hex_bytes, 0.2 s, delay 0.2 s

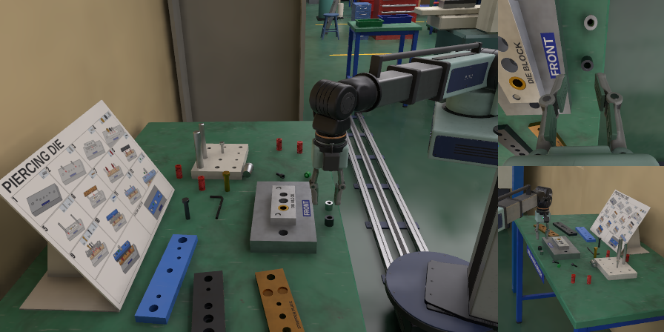R 155 478 751, -1 100 0, 100 1 -8, 37. Base. Camera 556, -2 46 89, 100 4 0

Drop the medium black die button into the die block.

7F880780F8008008009DC800800800
